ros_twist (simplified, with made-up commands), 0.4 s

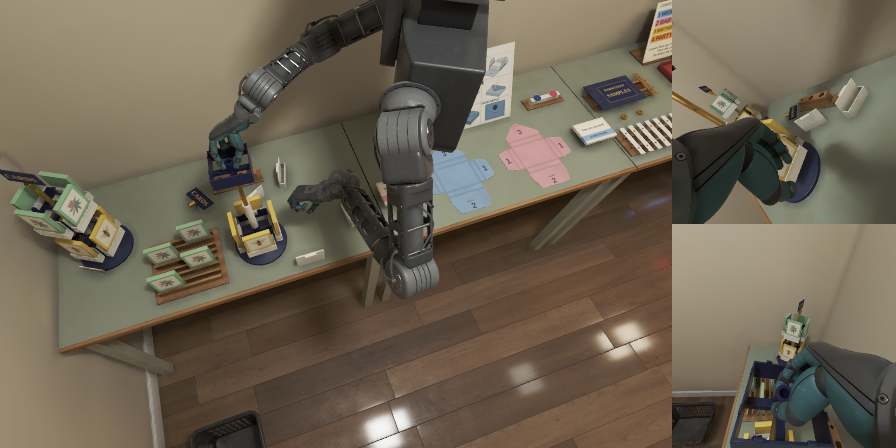R 473 241 462, -6 41 -91, 99 15 0, 16, tips 16 30 124, 24 59 125, 6 63 126, -10 43 56. L 314 176 170, 17 18 -97, -98 12 -15, 24, tips 15 -27 124, 24 -66 126, 6 -66 125, -10 -40 66. Base. Camera 56 804 1311, 11 -46 -88, -98 -21 -1

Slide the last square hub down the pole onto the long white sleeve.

right_twist: {linear: {x: -0.001, y: 0.004, z: -0.024}, angular: {x: 0.00, y: 0.00, z: 0.00}}
right_gripper: {position: 0.001}
right_thumb: {thumb_x: 0.000, thumb_y: 0.000, thumb_z: 0.000}
right_index: {index_x: 0.000, index_y: 0.000, index_z: 0.000}
right_middle: {middle_x: 0.000, middle_y: 0.000, middle_z: 0.000}
right_ring: {ring_x: 0.000, ring_y: 0.000, ring_z: 0.000}
left_twist: {linear: {x: 0.000, y: 0.000, z: 0.000}, angular: {x: 0.00, y: 0.00, z: 0.00}}
left_gripper: {position: 0.024}
left_thumb: {thumb_x: 0.000, thumb_y: 0.000, thumb_z: 0.000}
left_index: {index_x: 0.000, index_y: 0.000, index_z: 0.000}
left_middle: {middle_x: 0.000, middle_y: 0.000, middle_z: 0.000}
left_ring: {ring_x: 0.000, ring_y: 0.000, ring_z: 0.000}
cmd_vel: {linear: {x: 0.000, y: 0.000}, angular: {z: 0.000}}
